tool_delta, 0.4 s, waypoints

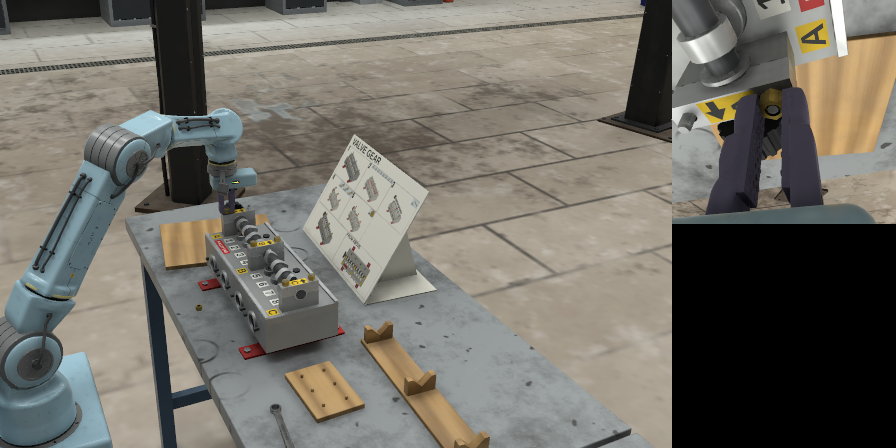R -255 739 1614, -1 100 0, -93 -1 -36, 12. Base. Camera 922, 1 43 90, 100 -1 0

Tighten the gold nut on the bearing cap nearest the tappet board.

R496498500501500598488 B500499500
